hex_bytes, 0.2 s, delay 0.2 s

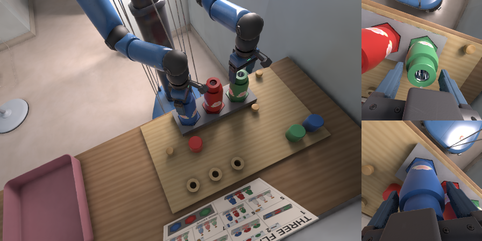R -84 654 402, 0 100 0, 28 0 96, 94. L 145 646 503, 1 100 0, 86 0 51, 72. Base. Camera 829, -14 89 43, 99 15 0

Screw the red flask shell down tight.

8008008008047FF2760006B986F7B780380C43C748800800800
